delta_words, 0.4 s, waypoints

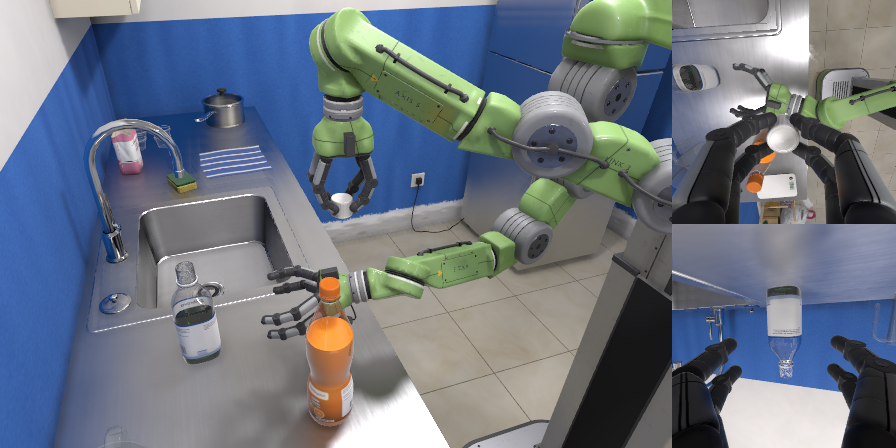R -116 606 672, -97 22 -4, 4 0 -100, 104, tips 18 -60 146, 18 60 146, -18 60 146, -18 -60 147. L 11 390 687, 0 100 0, 97 0 23, 13, tips 18 13 146, 18 -16 146, -18 -17 146, -18 16 146. Camera 1634, 0 54 84, 100 0 0

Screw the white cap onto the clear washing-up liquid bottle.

R left 85 down 8 near 8 cw 1 open 1t500500500i500500500m500500500r500499500 L right 0 close 13t499492497i501509497m501509497r501491497
